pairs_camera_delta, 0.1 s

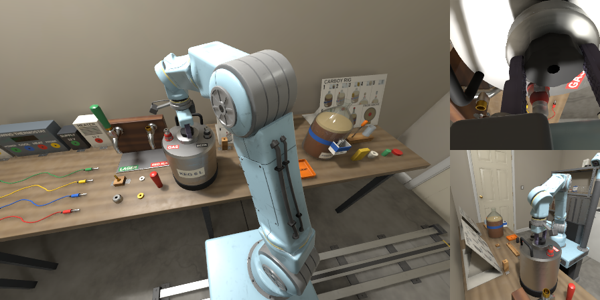R -147 -89 594, 1 68 73, 36 68 -64, 47. Camera 633, 0 -68 -73

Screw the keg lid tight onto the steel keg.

position x=+8 y=+0 z=+0 rotation rx=+0.0 ry=+14.1 rz=+15.1 grip=-9
